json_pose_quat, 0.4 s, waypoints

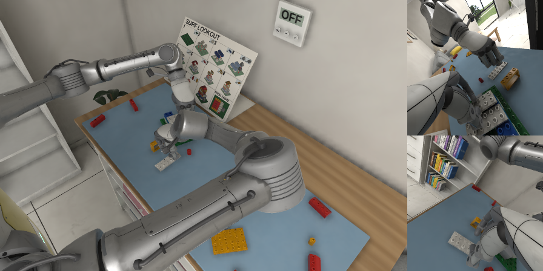R 550 38 858, 0 0 -100, 10 100 0, 10, tips 17 32 122, 18 70 124, 7 47 80, -11 43 71. L 695 107 879, 0 0 -100, 35 94 0, 5, tips 17 -35 123, 18 -66 124, 7 -48 68, -11 -47 61. Base. Camera 182 -453 1585, 51 46 -73, 66 -75 0
{"right": {"position": [0.550, 0.038, 0.858], "rotation": [0.002, -0.049, -0.999, -0.002], "gripper": 0.010, "thumb": [0.017, 0.032, 0.122], "index": [0.018, 0.070, 0.124], "middle": [0.007, 0.047, 0.080], "ring": [-0.011, 0.043, 0.071]}, "left": {"position": [0.695, 0.107, 0.879], "rotation": [0.001, -0.176, -0.984, 0.000], "gripper": 0.005, "thumb": [0.017, -0.035, 0.123], "index": [0.018, -0.066, 0.124], "middle": [0.007, -0.048, 0.068], "ring": [-0.011, -0.047, 0.061]}, "base": [0.000, 0.000, 0.000]}

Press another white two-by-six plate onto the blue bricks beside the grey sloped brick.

{"right": {"position": [0.550, 0.038, 0.859], "gripper": 0.011, "ring": [-0.011, 0.044, 0.071]}, "left": {"position": [0.696, 0.108, 0.870], "rotation": [-0.009, -0.176, -0.984, 0.015], "gripper": 0.000, "thumb": [0.018, -0.041, 0.121], "index": [0.019, -0.060, 0.121], "middle": [0.007, -0.049, 0.068]}}
